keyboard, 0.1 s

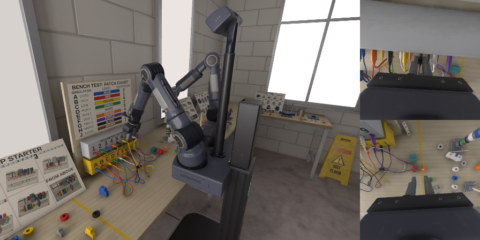R -81 416 1210, -23 96 13, 51 0 86, 20. L -322 500 1073, -33 93 19, 51 0 86, 11. Base. Camera 679, 1 32 95, 100 -4 0

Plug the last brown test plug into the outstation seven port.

R> d1 L> a2 w1 x10
